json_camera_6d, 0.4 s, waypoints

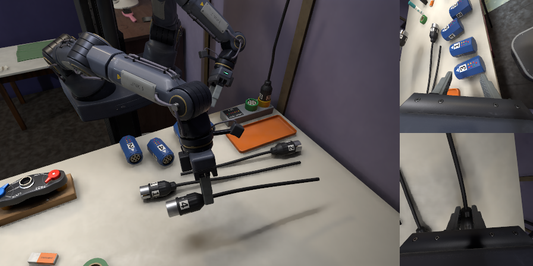R 17 141 617, 16 92 35, 16 32 -93, 23. L 35 -105 945, -36 93 4, -22 -13 97, 62. Camera 646, 1 -74 -67
{"right": {"position": [0.017, 0.141, 0.617], "rotation": [0.974, -0.206, 0.097, 0.161, 0.321, -0.933], "gripper": 0.023}, "left": {"position": [0.035, -0.105, 0.945], "rotation": [-0.905, -0.339, -0.255, -0.223, -0.130, 0.966], "gripper": 0.062}}

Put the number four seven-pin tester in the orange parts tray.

{"right": {"position": [-0.019, 0.106, 0.604], "rotation": [0.988, -0.060, -0.144, -0.103, 0.442, -0.891], "gripper": 0.000}, "left": {"position": [-0.035, -0.074, 0.903], "rotation": [-0.912, -0.403, 0.070, 0.202, -0.293, 0.934], "gripper": 0.062}}
